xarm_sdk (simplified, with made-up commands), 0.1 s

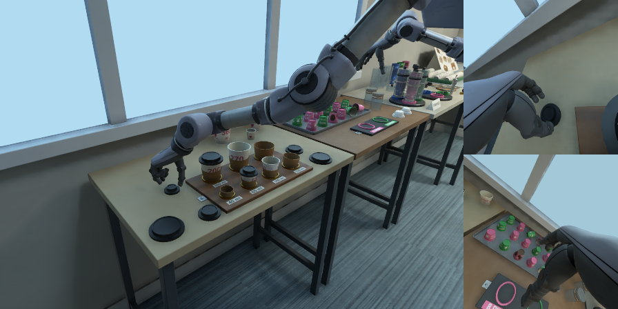R 404 -361 279, 0 0 -100, 100 0 0, 96, tips 15 -12 123, 26 105 124, 5 106 125, -16 106 122, -40 102 103. L 501 610 38, 0 -1 -100, -86 -50 0, 51, tips 15 -14 124, 23 -80 126, 5 -80 125, -11 -40 66, -27 -38 60. Base. Camera -235 973 514, 69 -58 -44, -64 -77 0
right.set_servo_cartesian([403.6, -361.4, 279.2, -179.8, 0.0, 89.9])
right.set_gripper_position(850)
right.move_thumb(15.0, -12.1, 123.1)
right.move_index(25.9, 105.4, 124.4)
right.move_middle(5.0, 106.3, 125.3)
right.move_ring(-16.1, 106.2, 121.7)
right.move_little(-39.7, 102.0, 103.2)
left.set_servo_cartesian([500.6, 609.7, 37.9, -180.0, -0.4, -59.7])
left.set_gripper_position(451)
left.move_thumb(15.4, -13.8, 124.3)
left.move_index(23.5, -80.0, 125.7)
left.move_middle(5.0, -79.6, 125.3)
left.move_ring(-11.3, -40.2, 66.2)
left.move_little(-27.0, -37.6, 59.7)
base.move(0.0, 0.0, 0.0)

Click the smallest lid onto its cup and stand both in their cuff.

right.set_servo_cartesian([403.4, -361.1, 279.1, -179.8, 0.0, 89.9])
left.set_servo_cartesian([500.5, 609.3, 37.7, -179.9, -0.2, -59.8])
left.set_gripper_position(454)
left.move_thumb(15.3, -13.6, 124.3)
left.move_index(23.8, -80.4, 125.7)
left.move_middle(5.0, -80.1, 125.3)
left.move_ring(-11.3, -40.1, 66.3)
base.move(0.1, 0.1, 0.0)
